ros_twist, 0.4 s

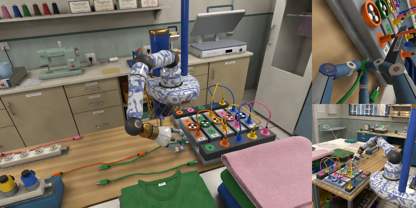R 559 -130 42, -1 82 -57, 86 30 40, 10, tips 0 -14 145, 10 6 143, -12 6 144. Base. Camera 1168 -389 612, -85 21 -48, 27 96 -7

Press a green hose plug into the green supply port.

twist: {linear: {x: 0.001, y: 0.000, z: 0.036}, angular: {x: 0.00, y: 0.00, z: 0.00}}
gripper: {position: 0.007}
thumb: {thumb_x: -0.003, thumb_y: 0.008, thumb_z: -0.007}
index: {index_x: -0.009, index_y: -0.003, index_z: -0.010}
middle: {middle_x: 0.007, middle_y: -0.006, middle_z: -0.010}
cmd_vel: {linear: {x: 0.000, y: 0.000}, angular: {z: 0.000}}
